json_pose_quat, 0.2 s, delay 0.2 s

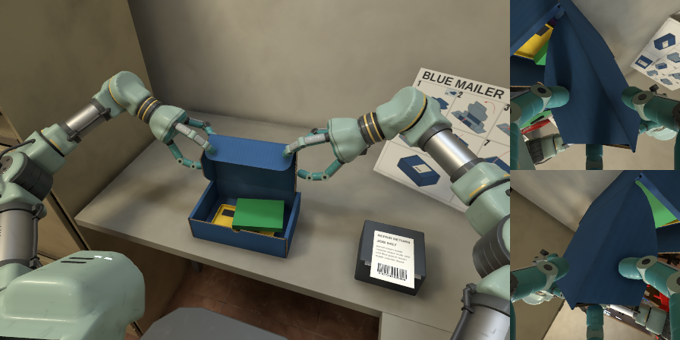R 569 -11 188, -13 84 -53, -98 -19 -6, 54, tips 0 -36 146, 30 17 146, -31 18 146. L 548 195 176, -1 -85 -53, 100 -5 6, 58, tips 0 37 146, 32 -18 146, -32 -19 147. Base. Camera 34 -134 615, 71 30 -64, 35 -94 -5
{"right": {"position": [0.569, -0.011, 0.188], "rotation": [0.329, -0.684, 0.544, 0.358], "gripper": 0.054, "thumb": [0.000, -0.036, 0.146], "index": [0.030, 0.017, 0.146], "middle": [-0.031, 0.018, 0.146]}, "left": {"position": [0.548, 0.195, 0.176], "rotation": [0.352, 0.644, 0.592, -0.334], "gripper": 0.058, "thumb": [0.000, 0.037, 0.146], "index": [0.032, -0.018, 0.146], "middle": [-0.032, -0.019, 0.147]}, "base": [0.000, 0.000, 0.000]}

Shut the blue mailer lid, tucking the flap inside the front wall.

{"right": {"position": [0.563, 0.004, 0.177], "rotation": [0.330, -0.684, 0.544, 0.357], "gripper": 0.060, "thumb": [0.000, -0.037, 0.147], "index": [0.034, 0.020, 0.147], "middle": [-0.033, 0.019, 0.147]}, "left": {"position": [0.548, 0.195, 0.175], "rotation": [0.352, 0.643, 0.592, -0.334], "gripper": 0.055, "index": [0.030, -0.019, 0.146], "middle": [-0.030, -0.018, 0.146]}}
